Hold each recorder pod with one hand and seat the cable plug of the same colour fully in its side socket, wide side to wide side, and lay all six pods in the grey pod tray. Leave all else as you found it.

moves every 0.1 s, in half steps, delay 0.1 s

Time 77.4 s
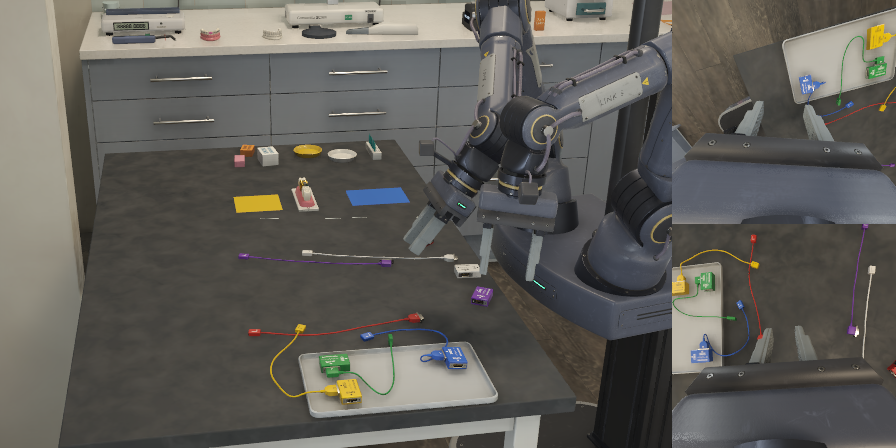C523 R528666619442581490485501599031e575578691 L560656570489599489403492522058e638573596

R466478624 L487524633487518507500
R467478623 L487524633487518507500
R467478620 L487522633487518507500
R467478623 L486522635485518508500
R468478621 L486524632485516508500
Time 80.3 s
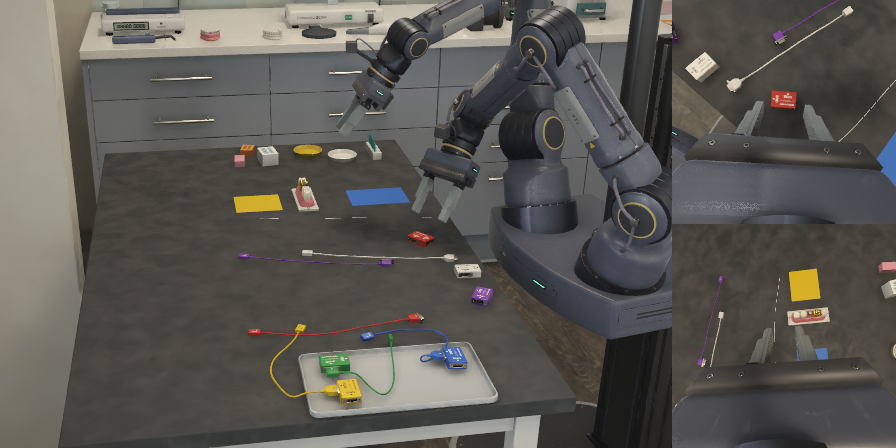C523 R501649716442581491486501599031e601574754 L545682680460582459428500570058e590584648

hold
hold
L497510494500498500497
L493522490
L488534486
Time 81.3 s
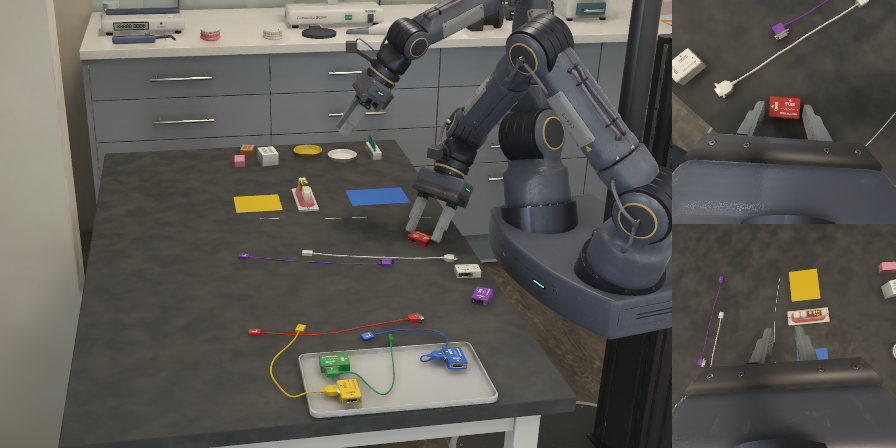C523 R501649716442581491486501599031e601574754 L541692677460582458428500569055e585588650

L500502497501500499500
hold
hold
L503500500501500501460
L503500500501500501460
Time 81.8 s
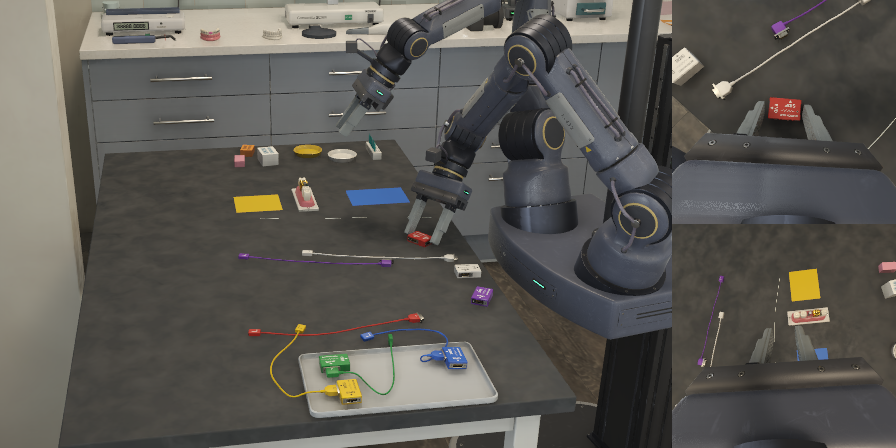C523 R501649716442581491486501599031e601574754 L541692676461582459428500569055e585589649

L501498499500500500460
hold
L501498499500500500460
L503498500499500501490
L503498500499500501490
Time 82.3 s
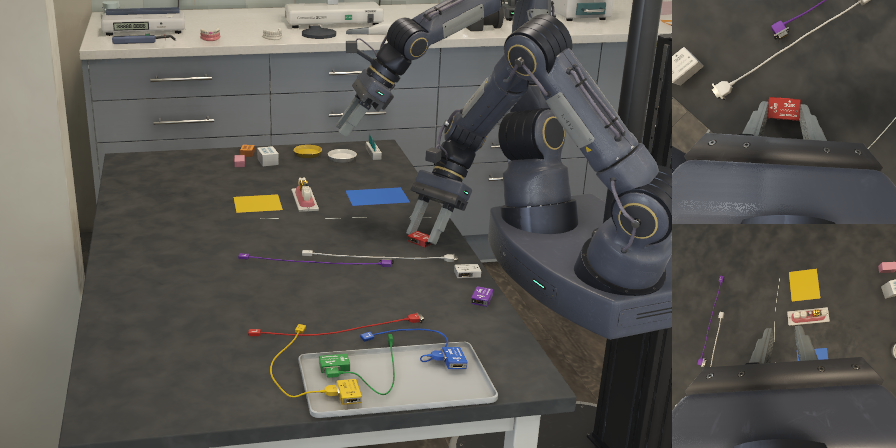C523 R501649716442581491486501599031e601574754 L541692676461582459428500569045e585589650

L503500500500500500490
hold
hold
L501498499
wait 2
L503482500e500496489
R504500493 L503464500
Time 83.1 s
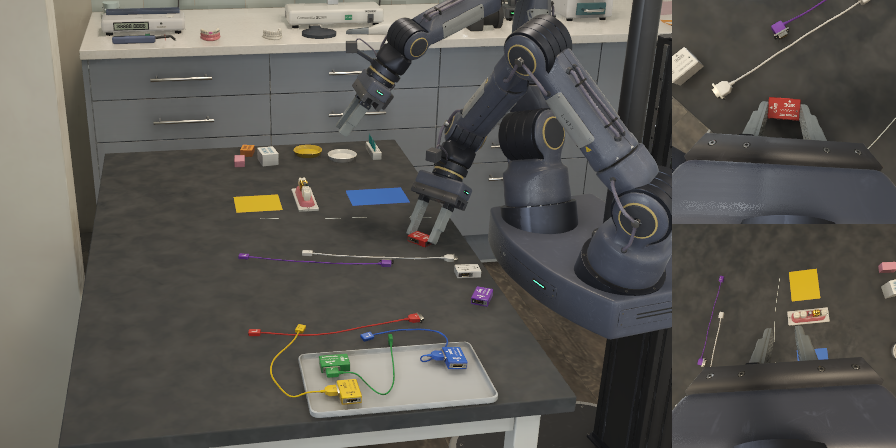C523 R501649716442581491486501599031e601574754 L541692676461582459428500569045e585588649

R510504471501500496500 L501438496499506499500
R517510444502500489500 L502422489496514496500
R523518414504500484500 L507420449491524492500
R528524392504500479500 L510432408487532491500
R531524376503500476500 L512444382486536489500
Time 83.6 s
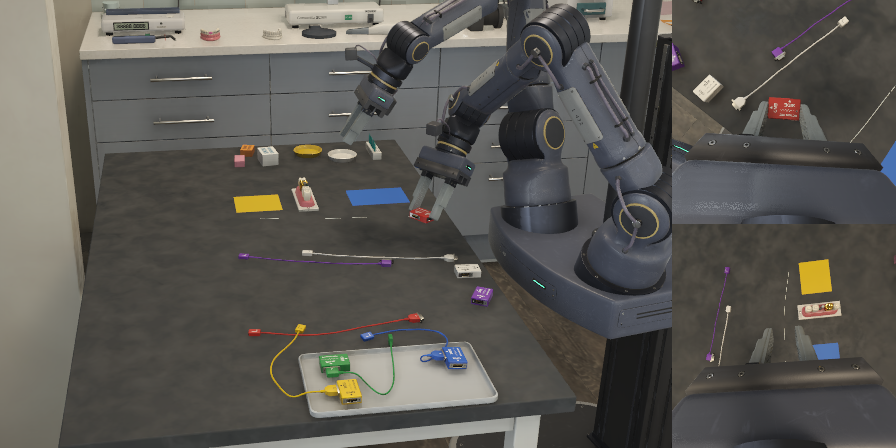C523 R504652703450586493486500599031e592572747 L541675670459582460438506578045e594579633

R534526370505498474500 L512450377486536489500
R536528372503498476500 L512454377484536488500
R534528373503500476500 L513456381484536488500
R536528372503500476500 L515456379483536489500
R534528370505498474500 L515456376484536491500
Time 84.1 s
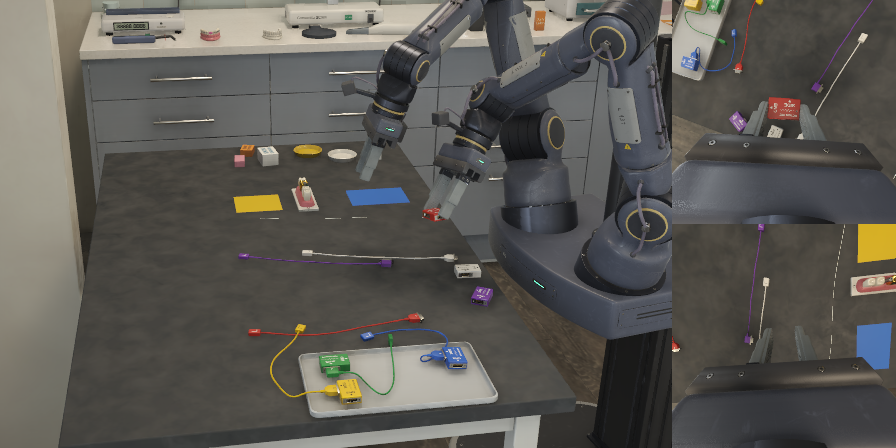C523 R512660669471596496486499599031e574573723 L544662637454581464469523592045e617572607

R534528373502498474500 L513458378484536491500
R534528373502498474500 L512458377483536489500
R533528372503500476500 L510458378481538491500
R533528372503500476500 L512458379481538491500
R533530374502498474500 L512460385483534492500
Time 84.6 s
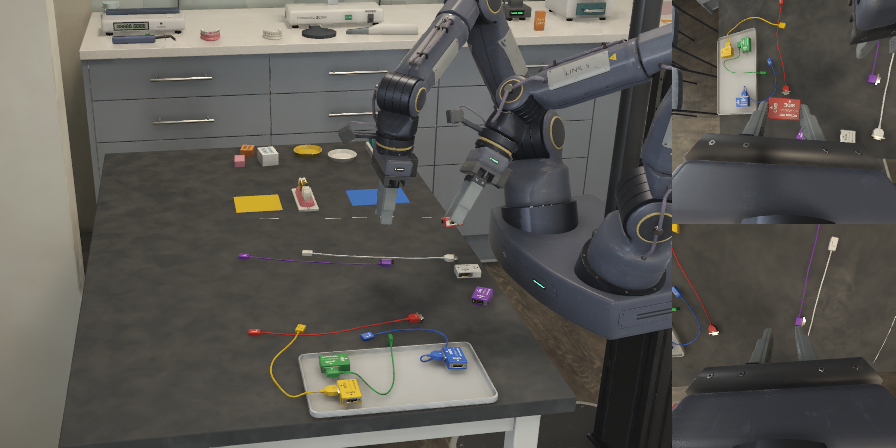C523 R521668634494600500485499599031e560583694 L547652604450581469503538593045e645573598

R531530376502498474500 L511462395481532494500
R529528382503500476500 L509468412483528495500
R528528389502500477500 L508472428486524495500
R519530419501500484500 L507480452491516497500
R512530446500500489500 L505486469494510497500
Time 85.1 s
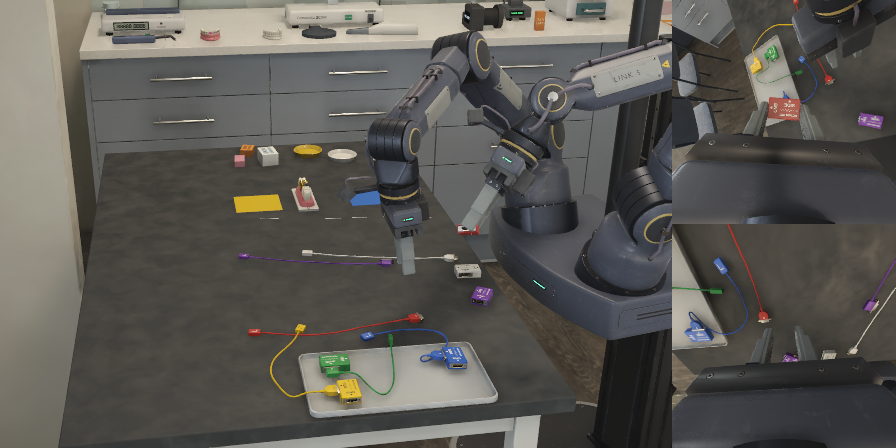C523 R529676603517599504484499599031e554607667 L549644580447580472528548583045e655574600

R503522476 L502492486
R497518494499500499500
R496512502
R497510503 L502498504
hold
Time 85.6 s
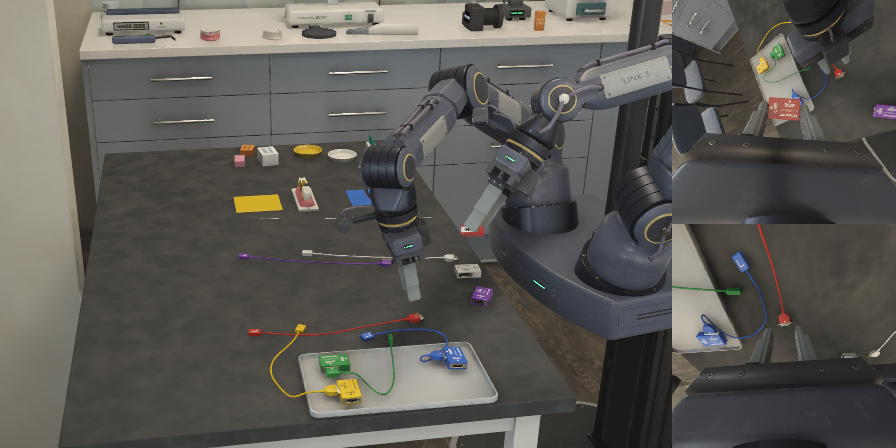C523 R529681597520598504484499599031e553613664 L549642577446580472531549581045e656574600

hold
R500498503
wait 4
L500498506
L499498507
hold
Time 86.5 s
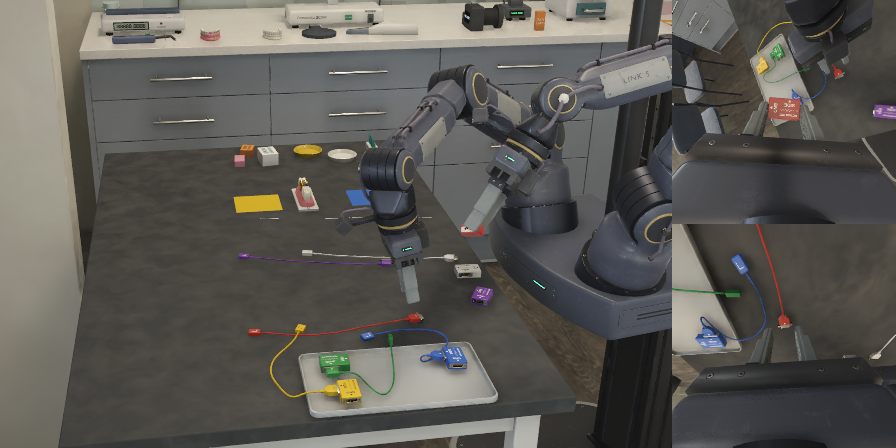C523 R529682597520598504484500599031e553613664 L549642577446580472531549581045e655574600

hold
L503498503
R501500501500500500492
R496512502500496500500
R493524502500492500500
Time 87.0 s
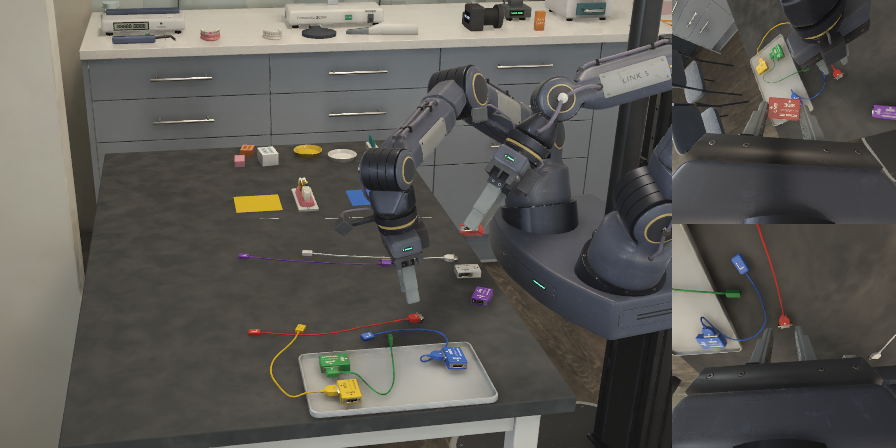C523 R528683597520598504483499598031e553614664 L549642577446580472531549581045e655574600

R497536503499490499500
R507542504499490499500
R513536504500492500500
R514526505
R511514505
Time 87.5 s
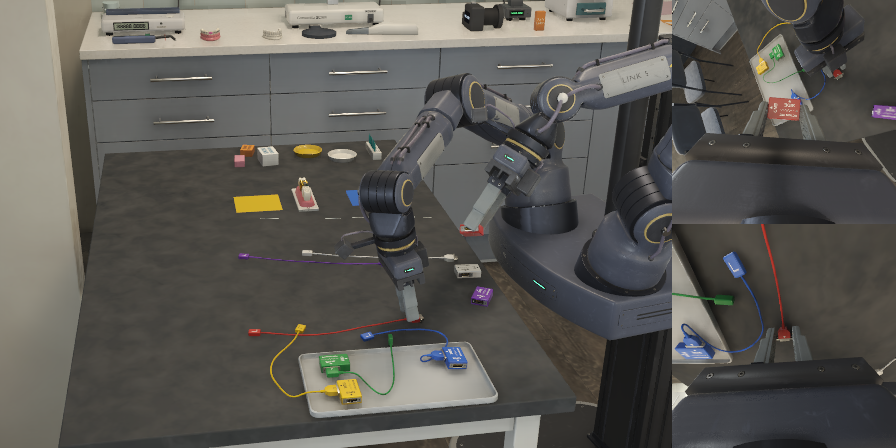C523 R530692598520598506476500597023e552616663 L549642577446580472531549581045e655574600

R507508504
hold
hold
R501498501497500500477
hold
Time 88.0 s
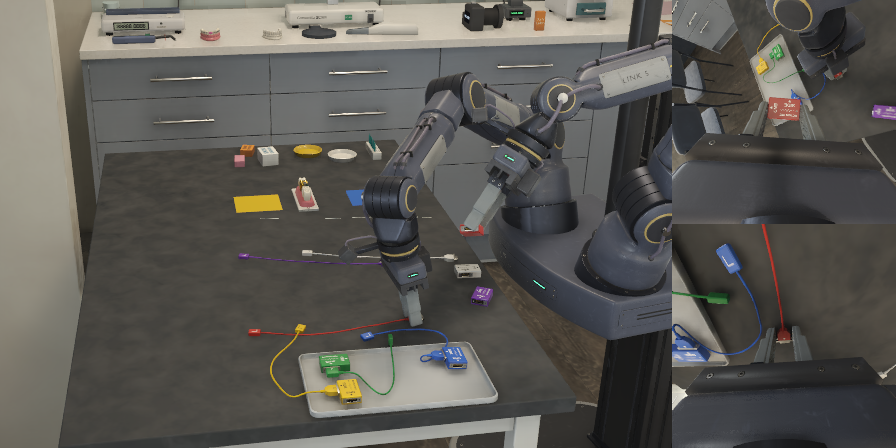C523 R530694598520598505476500597023e552616663 L549642577446580472531549581045e655574600

R503498503500500500500
hold
hold
R500498503
hold
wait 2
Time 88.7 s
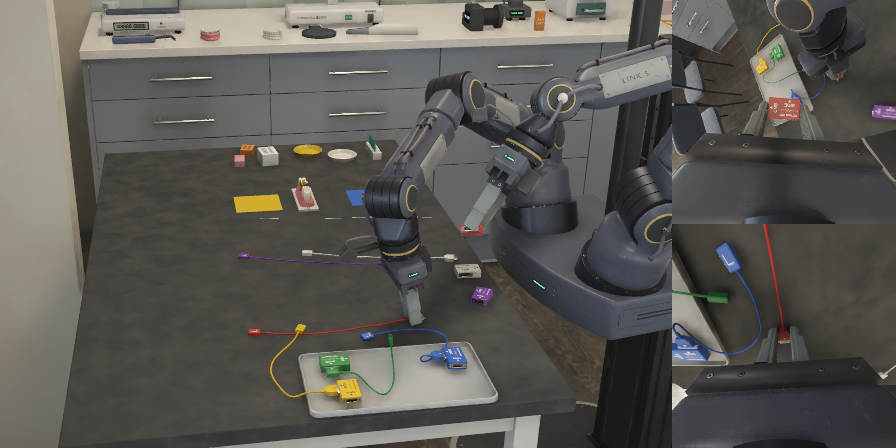C523 R531694598520598505476500597018e552616663 L549642577446580472531549581045e655574600

R501484501
R501468501
R501450501497502500500
R497438503493506499500 L497500503
R480426501479518496500 L480512509
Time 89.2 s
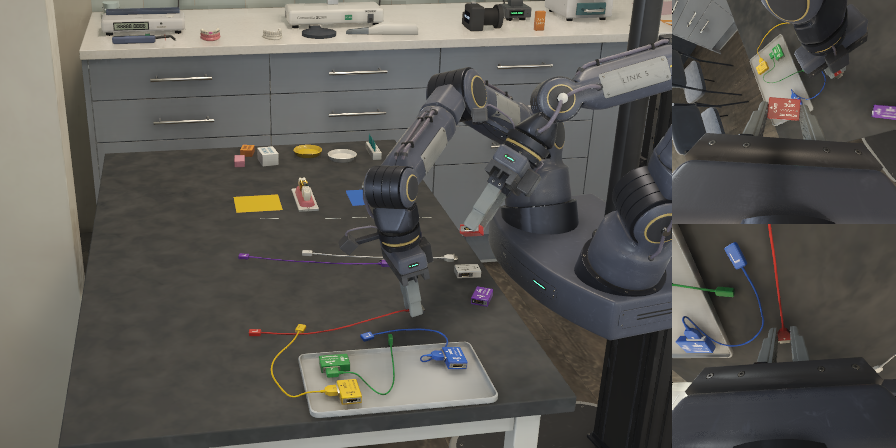C523 R531686598520598504477501597018e553611665 L549642577446580472531549581045e655574600

R456418494463530495500 L458524515
R430430489456534491500 L431538523
R413444484456534489500 L417548527
R407456482457534487500 L410552528499502501500
R415458483461530488500 L412548530
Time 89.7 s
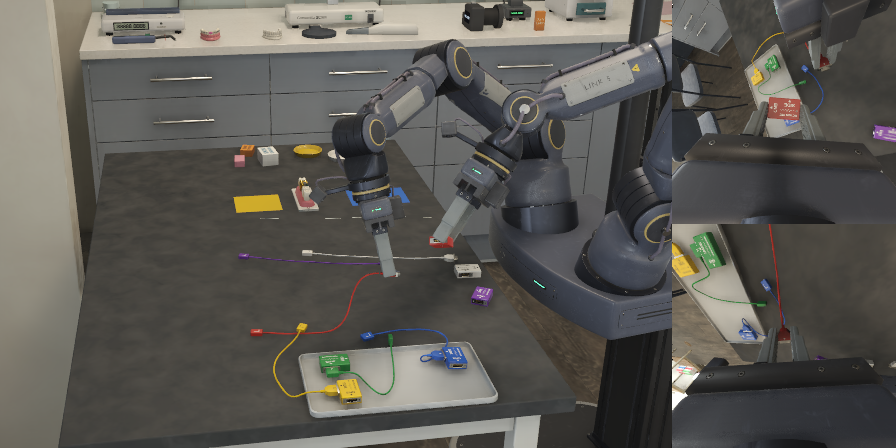C523 R514669595523591466505534594018e544606681 L533652582447580472531549581045e633572597

R447466486470522491500 L426538526499500501500
R481476488479514494500 L443524520
R505486491489508498500 L465510511499500501500
R514494497 L482504508
R513496498 L490500505
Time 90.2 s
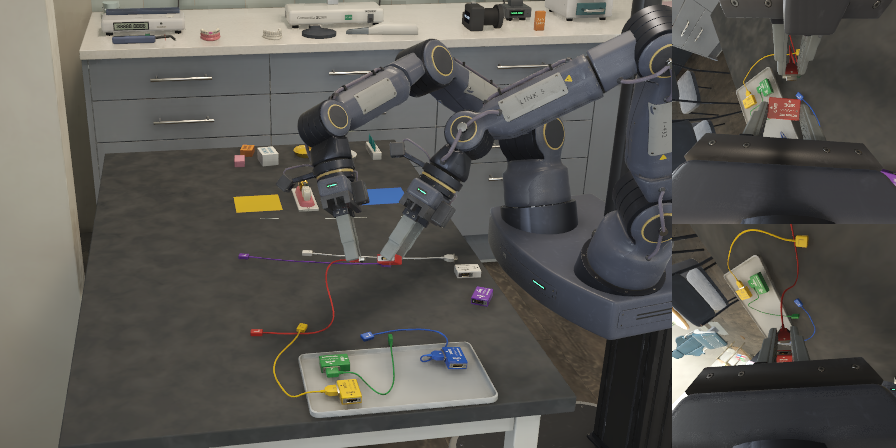C523 R505663591521580445521552583018e541606686 L517660587446579471531550581045e617575597

R508496500 L494500503
R504498501
R504498501 L500498503
hold
hold
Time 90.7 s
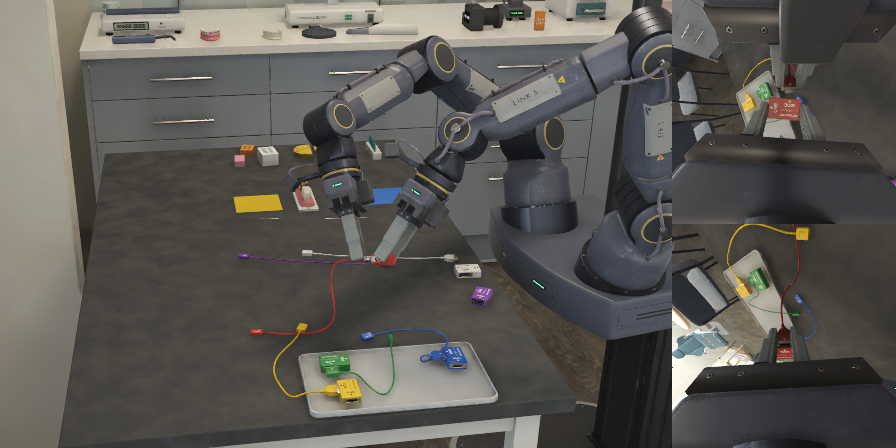C523 R507662591521581445521552583018e541605686 L516660587446579471531550581045e615575597

L500498500
hold
L501498501
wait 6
R507498501 L501498501
R510498501
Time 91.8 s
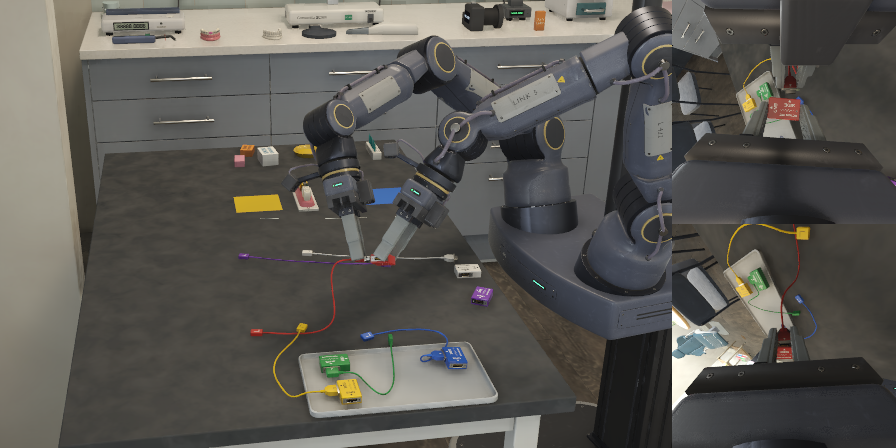C523 R507662591521581445521551583018e541605686 L516660587446579471531550581045e615575597

R510498501
R508498500
R508496500
R507496501
R506500500
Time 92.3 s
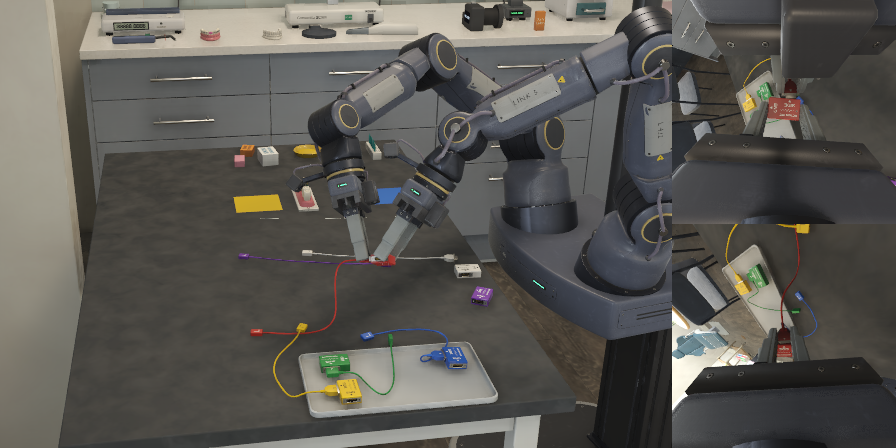C523 R509662590521581445521552583018e542604686 L516660587446579471531550581045e616575597

R506504497
R504506496
R503504494
R501500496 L499496504
R501494499
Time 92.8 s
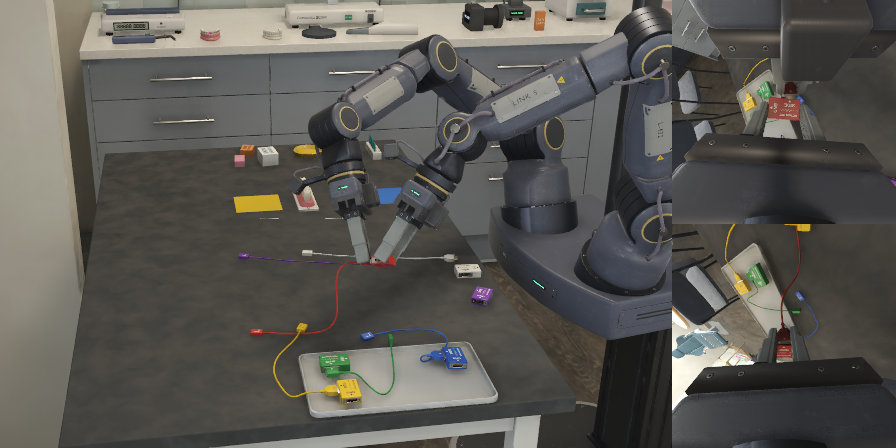C523 R509663589521581445521551583018e542605685 L516660586447579470530551581045e615575597

R501490499501502499500 L499496507499502501500
R503488497503504497500 L499496507497502503500
R504492496503506494500 L500500506497502503500
R507494496500510492500 L500500508
R510498498496512493500 L499502510503502500500
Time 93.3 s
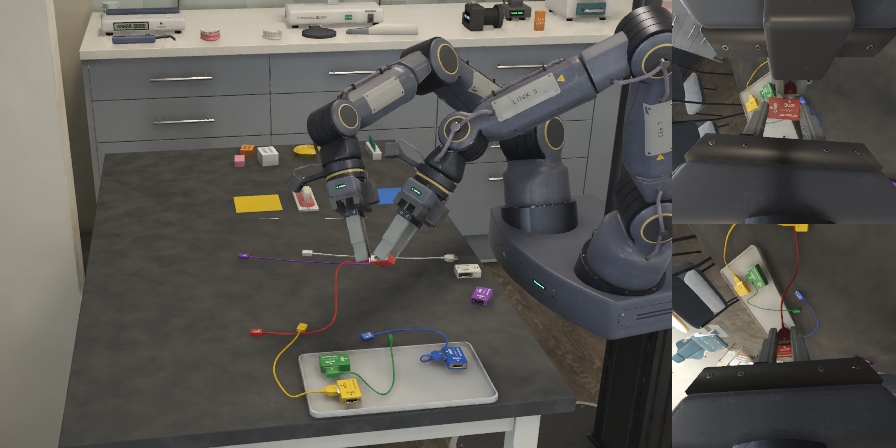C523 R509662589522581446526548584018e542605684 L516660586445578469530553579045e615575598

R513498501491510495500 L495500511508502500500
R517500502491506495500 L493498510508502500500
R519500504493500496500 L492498509507502501500
R520500499500496494500 L490498507502502504500
R523498496504494493500 L489496506496502507500
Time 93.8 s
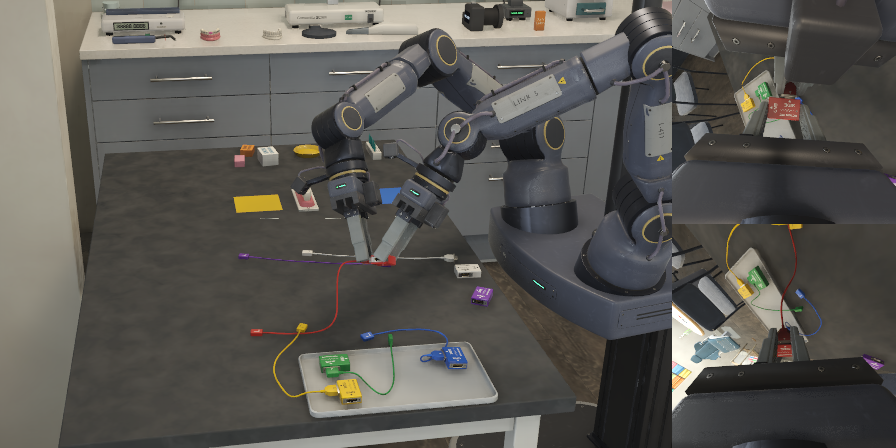C523 R509663590520579442531551580018e542603688 L516660587447580473532549581045e615575597

R525498494501492490500 L487496507
R529496492497492489500 L485494510500502506500
R529496492500496494500 L483494509502502507500
R528494493501500501500 L483494509
R528496493499498499500 L485494510
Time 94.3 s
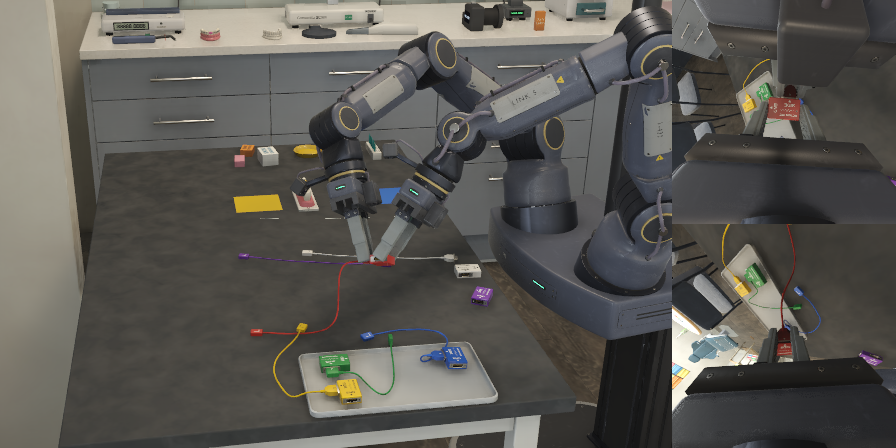C523 R510662590520580443532550581018e543603687 L516660587446579471531550580045e615575597

R527498492497494492500
L483498509503502506500
R524498492 L485496508
R513498498499496499500 L496496504502500504500
R503498503500498503500 L504496501499498501500
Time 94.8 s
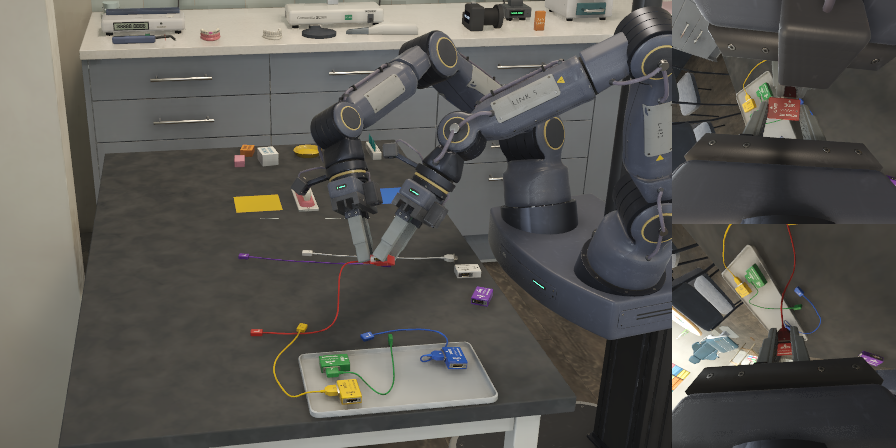C523 R510662590521579443532550581018e542603687 L516660587447580471531550581045e615575597

R500500503 L504498501
R500500503500500500500
hold
L501498501
L501498501500500500500
hold
R500498503500500500514
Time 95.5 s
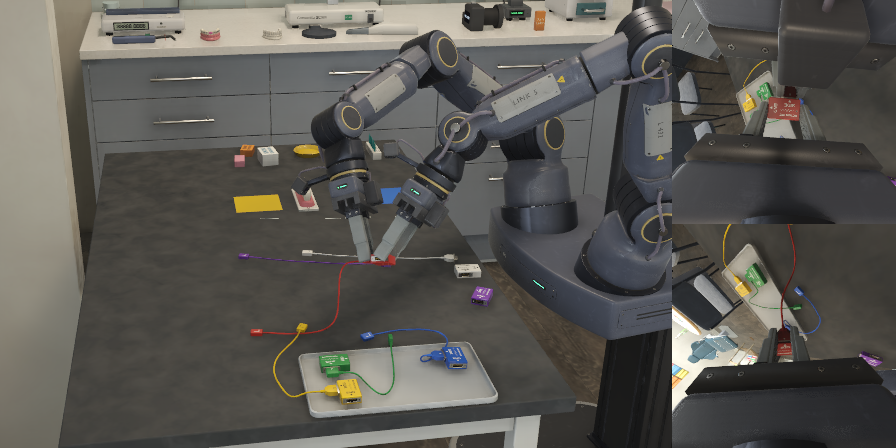C523 R510663590521579443531550581018e542603687 L516660587446579471531550581045e615575597

hold
hold
hold
hold
hold
R503496503
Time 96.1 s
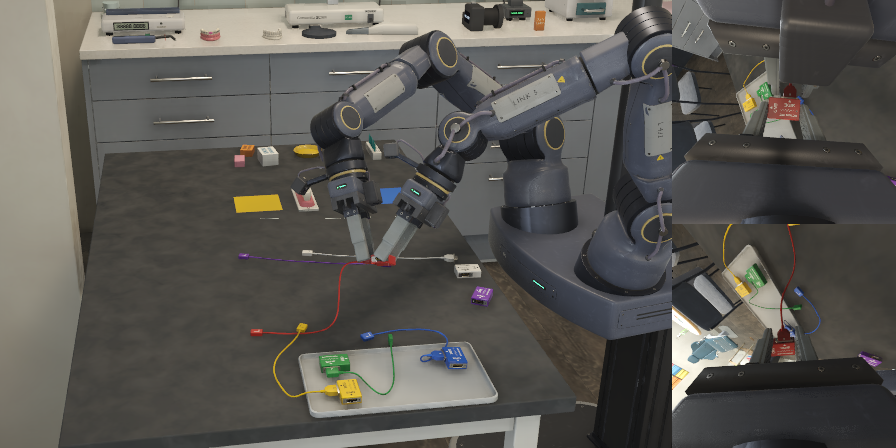C523 R510663590521579443531550581032e542603687 L516660587446579471531550581045e615575597

R499486510
R496474521500498503500 L503498497501500501500
R494464541502482516500 L506506476510494504500
R498464561508464529500 L511516450519486506500
R508490576511450538500 L516526422529478510500
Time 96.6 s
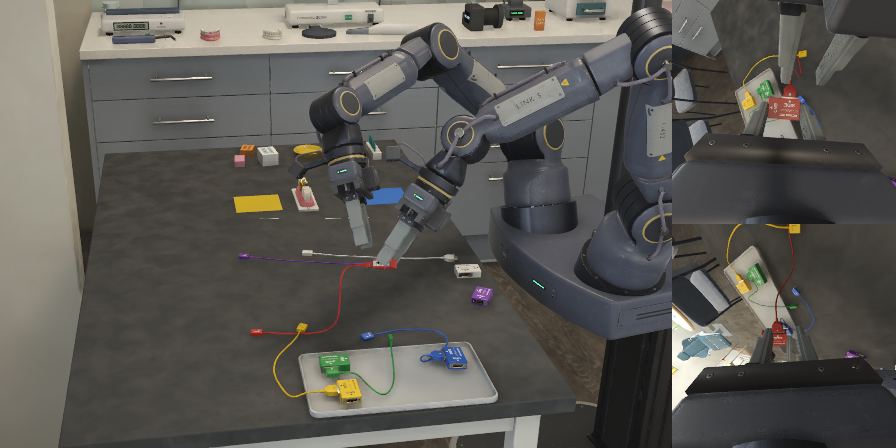C523 R509656598520583447515551585032e544598692 L517662582446580474526545585045e617575595

R518516589513438545500 L521534396537470513500
R524532594516432545500 L525536380541466514500
R526536593517432541500 L525534380541466511500
R526540593518428536500 L523538385543466510500
R525540590519426532500 L520546403538470509500
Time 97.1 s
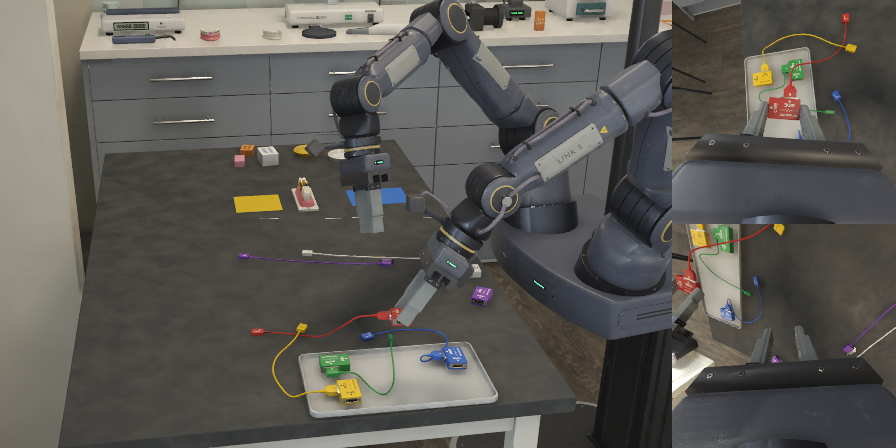C523 R514664622511594469446532578032e549589704 L522672551443581488495511599045e620583579

R525538587522428529500 L514548444523482505500
R525540590523426525500 L506546481509492503500
R525538587523428519500 L500532503501496501500
R521538577522434515500 L502520504
R516536553517450511500
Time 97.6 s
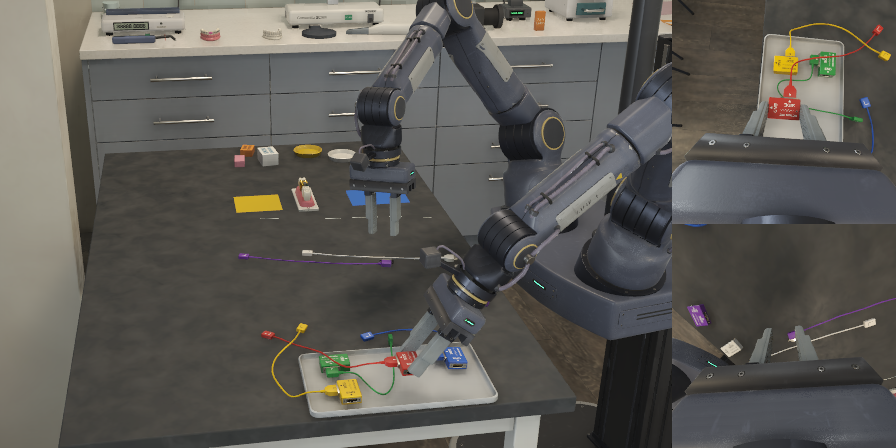C523 R521675644503600493405505530032e552585712 L524682544442581491485500599045e618589571

R511534532513464507500
R506528514507480504500 L501498501
R501518501
R499512499
R499508499
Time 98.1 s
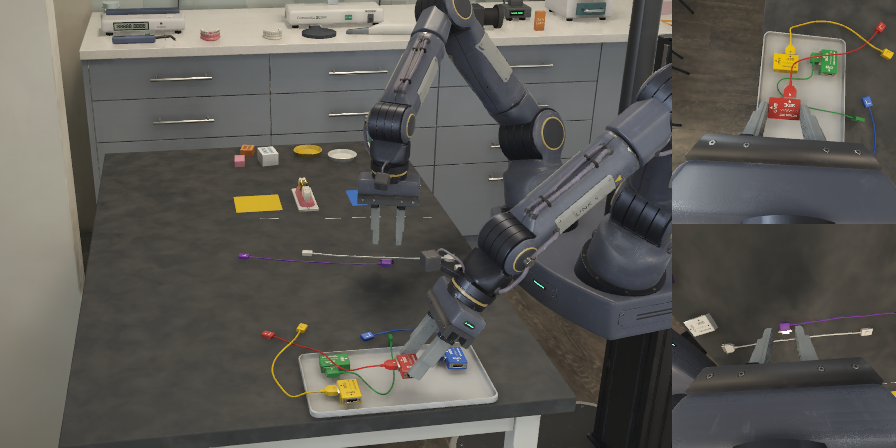C523 R522682647500600499401500513032e551586711 L524683544442581491485500599045e618590571

R500506500
hold
hold
hold
R501510493500498500491 L501514501
R501524484 L501530501
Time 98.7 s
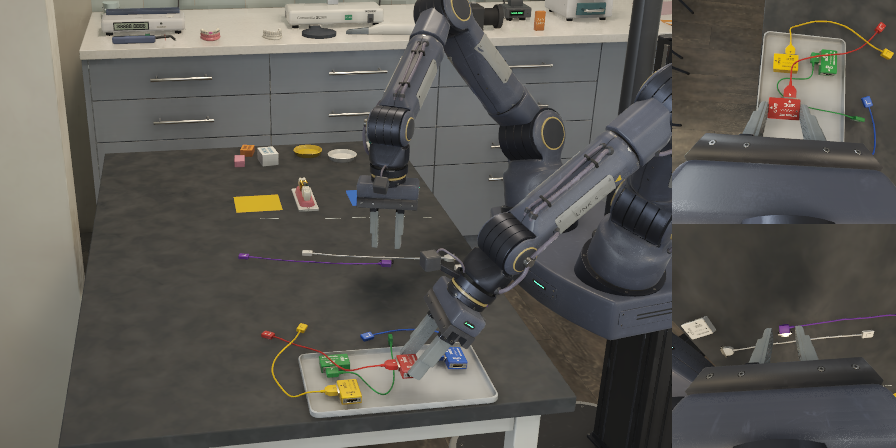C523 R521683647500600499401500513032e550587709 L524683544442581491485500599045e618590571

R500538489503496500500 L500536500
R501542501 L501528501
R502536510 L502518504
R503524514 L502510504
R502514513
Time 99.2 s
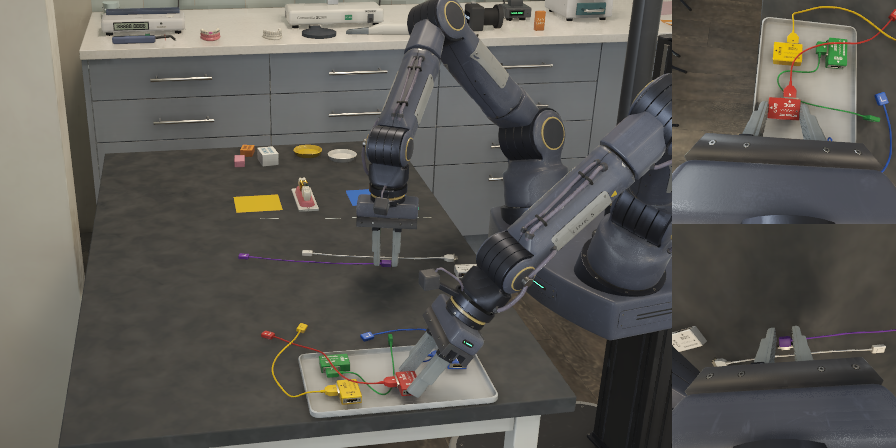C523 R522692646500600501401500511023e547590706 L524691544442581491485500599045e615593568

R500508508 L501500501
R502504504
hold
hold
R500498503500498500477 L501498501500502500511
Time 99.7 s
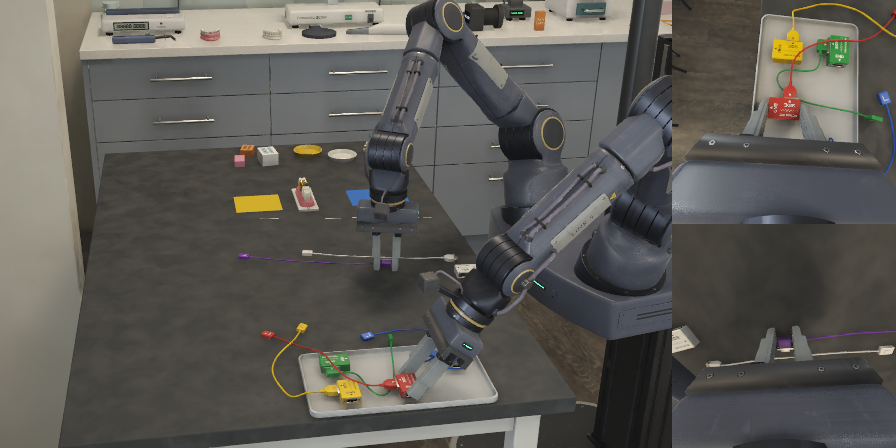C523 R522694647500600501401500511023e547590706 L524691544442581491485500599045e615593568

hold
L501498501500500500500
R501498501
hold
hold
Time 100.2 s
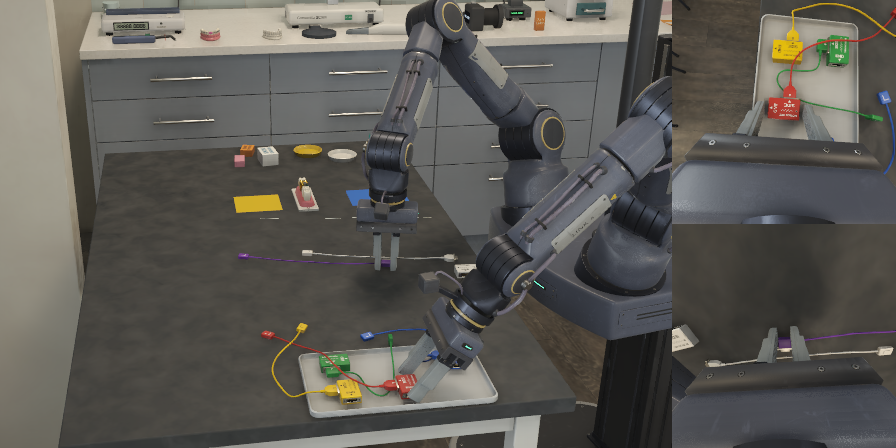C523 R522694647500600501401500510018e546590706 L524691544442581492486500599056e615594568

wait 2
L500482503
L502464504499500499503
L504440507498504496500
L509428517498506490500
L528440551495512482500
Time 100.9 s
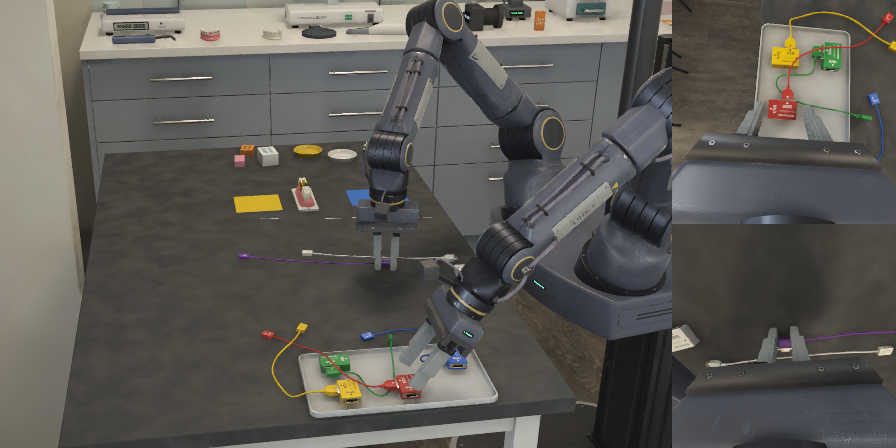C523 R522694647500600501401500510018e546590706 L524682545444582492487501599056e618588573

L549466588492516476500
L561484604494518475500
L564492610495518473500
L564498613496520472500
L564500610498520473500
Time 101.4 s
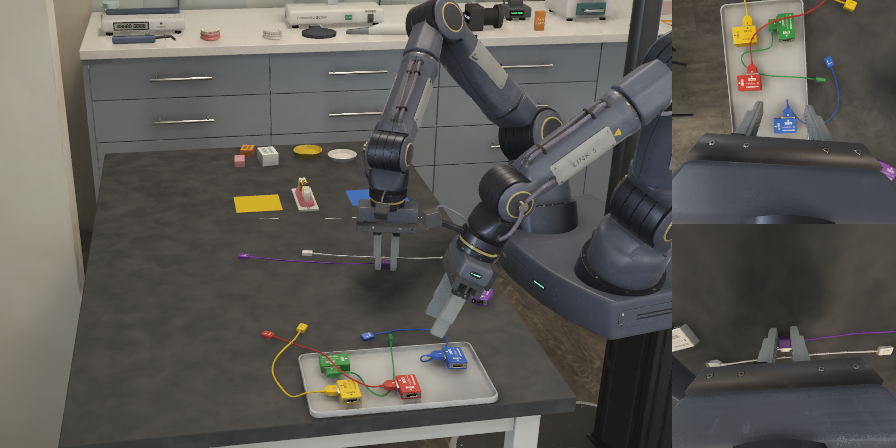C523 R522694647500600501401500510018e546590706 L538675568462592494503508600059e625578586

L564502610498520473500
L563502611498520473500
L564502613501522473500
L561502610502522474500
L560504606502520474500
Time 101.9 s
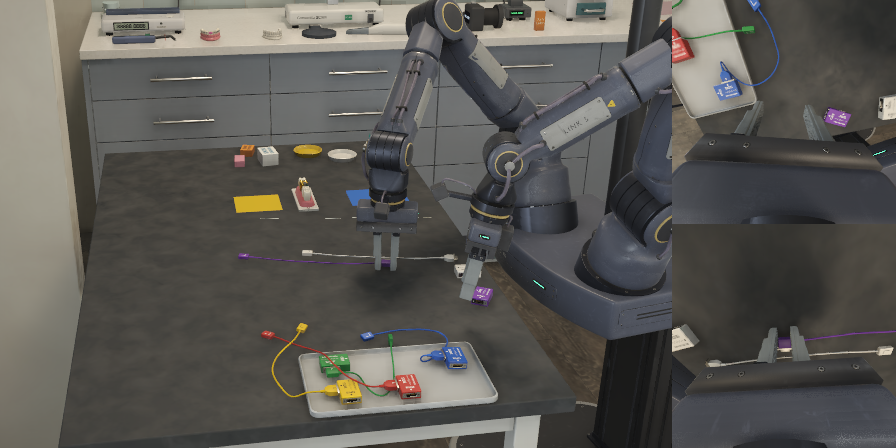C523 R522694647500600501401500510018e546590706 L554676597484599498523506597059e629574593

L554506597502518477500
L538512574502514483500
L520520549502510486500e464508491
L505520527
L498516511
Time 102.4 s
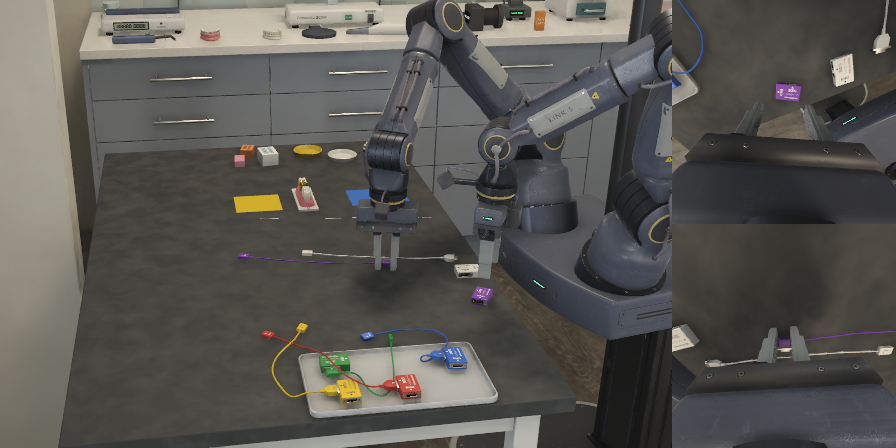C523 R522694647500600501401500510018e546590706 L564679616500600500536500593059e623575593

L497512506
L497508503
L499504501
hold
L501500501
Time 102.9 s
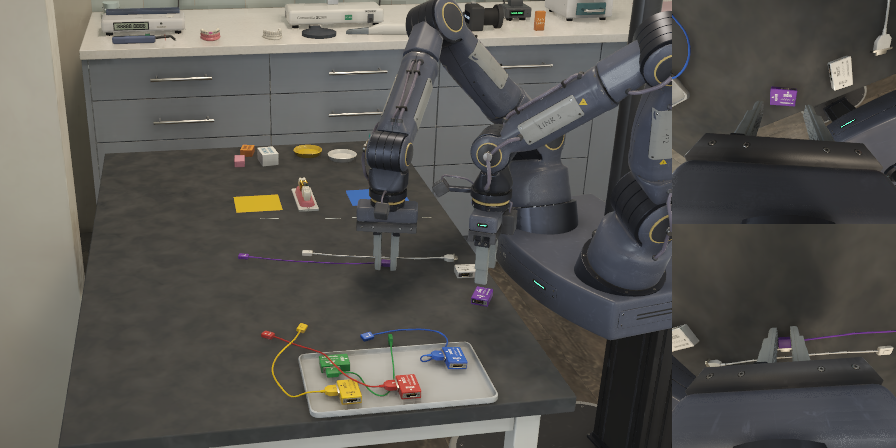C523 R522694647500600501401500510018e546590706 L563682616500600500536500593059e620576592

L501500501
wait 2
L501512501500502500497
L501526499
L503540497500500500500
L503544500
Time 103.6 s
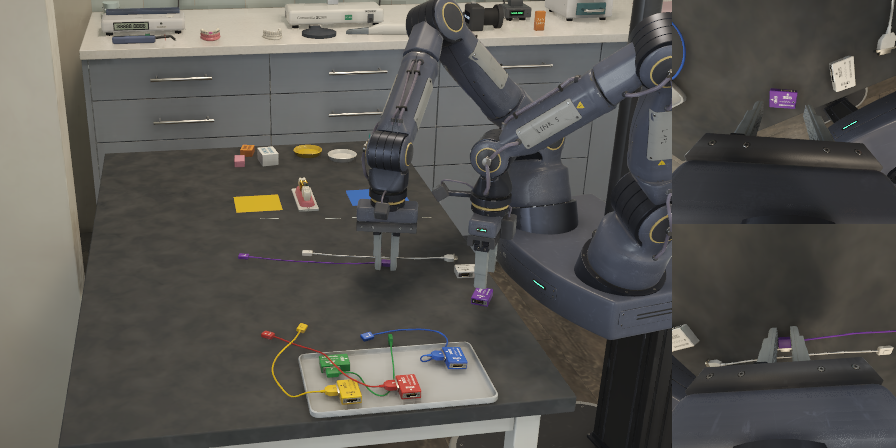C523 R522694647500600501401500510018e546590706 L563686616500600500537500593056e616577591

L501534501
L501524501
L501514501
L501510501
hold
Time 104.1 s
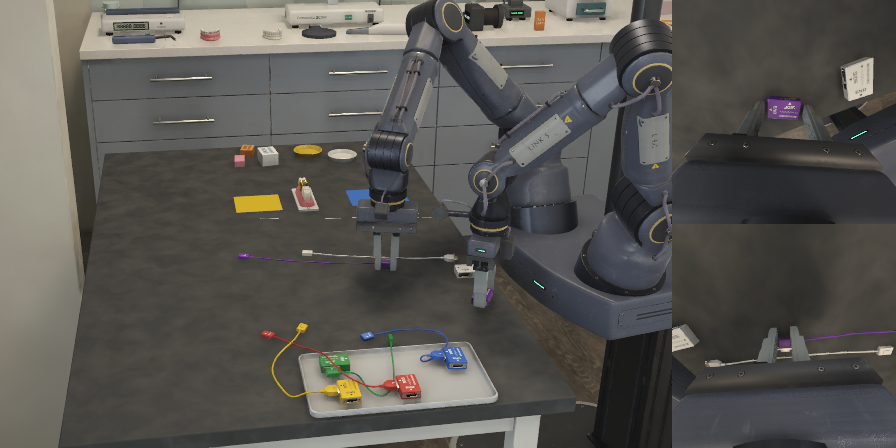C523 R522694647500600501401500510018e546590706 L563694616500600500537500593056e611579591

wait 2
L501498501500500500460
L501498501500500500460
L501498501499500501460
hold
L501500501500500500460
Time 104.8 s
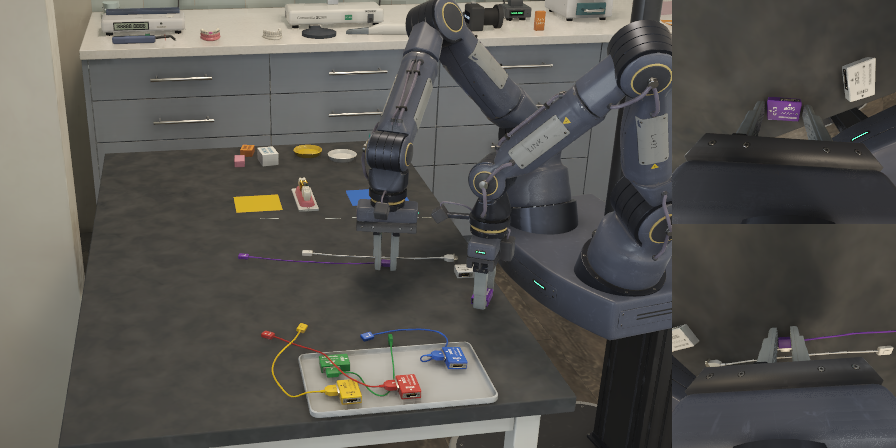C523 R522694647500600501401500510018e546590706 L563694616500600500537500593045e611579591

L500500500500500500490
L500500500500500500490
L501500501500500500490
hold
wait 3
R501484501 L501482501
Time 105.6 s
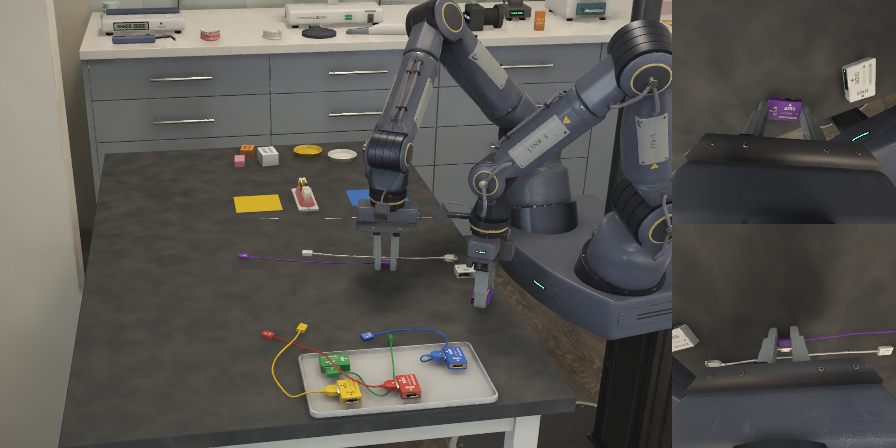C523 R522694647500600501401500510018e546590706 L563694616500600500537500593045e611579591

R501466501499500501500 L501464501501500501500
R501446501493500499500 L501444501509504503500
R503434500486498495500 L499434501519510506500
R503422491466492490500 L486432500536522514500
R502418480447488483500e497496596 L469438504550530522500
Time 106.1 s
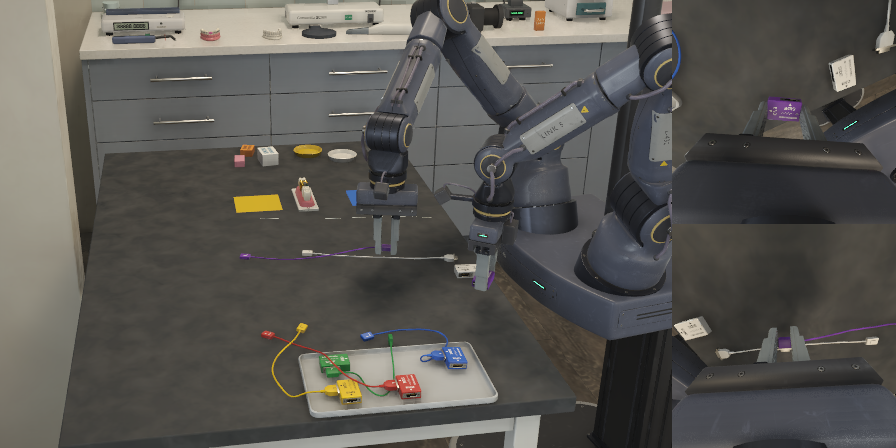C523 R522682647502600493400503509018e550586716 L563682616497599510542493590045e626576590

R500420470439486481500 L449446504556532531500
R499422460437488482500 L437456506555532535500
R500422453434488485500 L431462506556532539500
R501422452433488487500 L429464505555530544500
R503424450432490485500 L427464505554526548500
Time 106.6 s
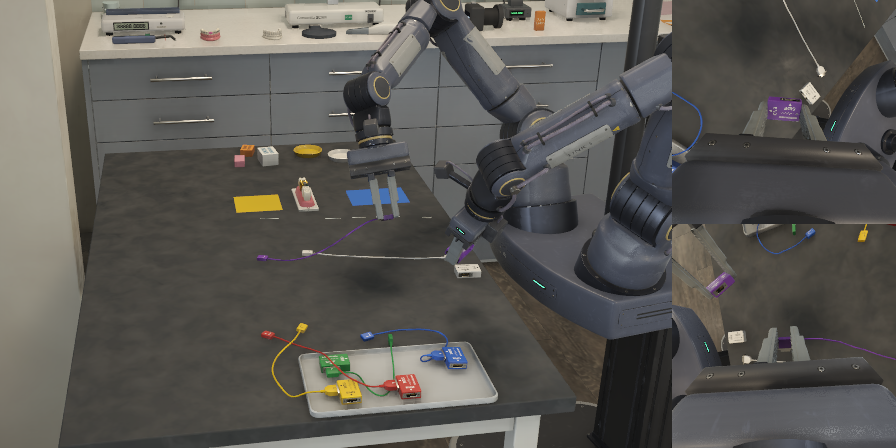C523 R522661637520579443402518491018e546591737 L548669617480578559571470563045e624583578

R501426449432492485500 L428466506552522549500
R501424449432492488500 L428466506551518551500
R501424449432494491500 L429466505551514551500
R501428452435496491500 L434468506548512551500e458622422
R502438458440498491500 L442468506543508548500e461620439
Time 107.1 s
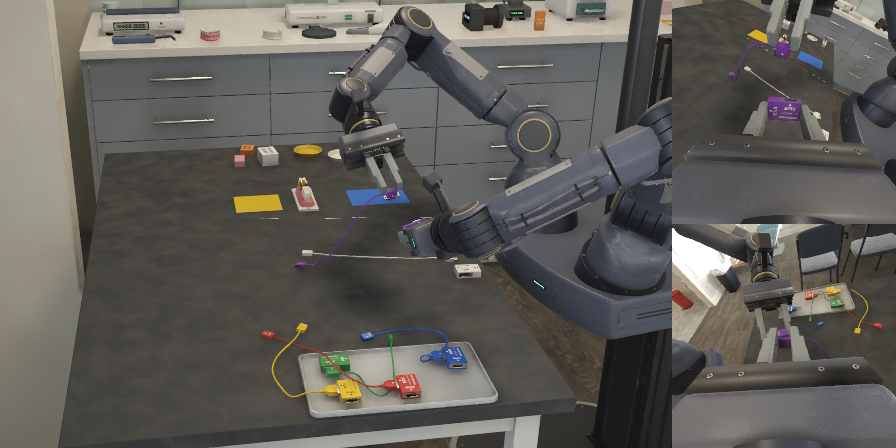C523 R522641623531531410405516473018e533612747 L528660618469530590592484537045e614608557

R500460467452500493500 L458468504534502537500
R501486482467500497500 L475468504523500525500
R504504490483500498500 L489472503513500515500
R503512497493500499500 L497478503
R503510500 L503486503
